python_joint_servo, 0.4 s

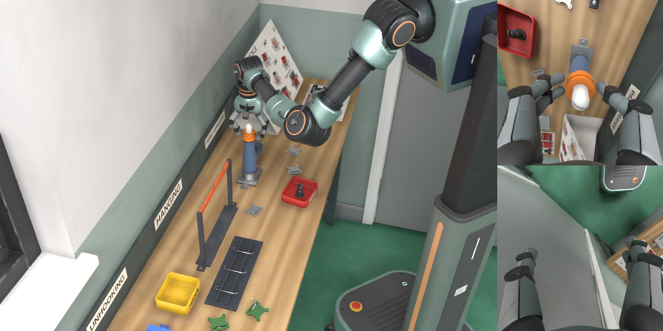R joints -12 104 113 -82 73 113, 408 -457 413, 0 0 -100, 0 100 0, 126, tips 0 -75 146, 12 74 147, -12 74 147. L joints 5 33 93 33 -97 -126, 441 420 182, 0 0 -100, 61 79 0, 47, tips 0 33 145, 12 -31 146, -12 -31 146. Torso joints 918. Base. Camera -872 1089 1233, 70 -35 -63, -46 -89 -1
right.servo_j([-0.217, 1.814, 1.970, -1.431, 1.276, 1.976])
right.gripper.move(0.126)
right.move_thumb(0.000, -0.075, 0.146)
right.move_index(0.012, 0.074, 0.147)
right.move_middle(-0.012, 0.074, 0.147)
left.servo_j([0.085, 0.579, 1.619, 0.584, -1.694, -2.202])
left.gripper.move(0.047)
left.move_thumb(0.000, 0.033, 0.145)
left.move_index(0.012, -0.031, 0.146)
left.move_middle(-0.012, -0.031, 0.146)
torso.move(0.918)
base.move(0.000, 0.000, 0.000)

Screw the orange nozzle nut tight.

left.servo_j([0.086, 0.580, 1.619, 0.584, -1.697, -1.281])
left.gripper.move(0.050)
left.move_thumb(0.000, 0.034, 0.146)
left.move_index(0.012, -0.033, 0.146)
left.move_middle(-0.012, -0.032, 0.146)
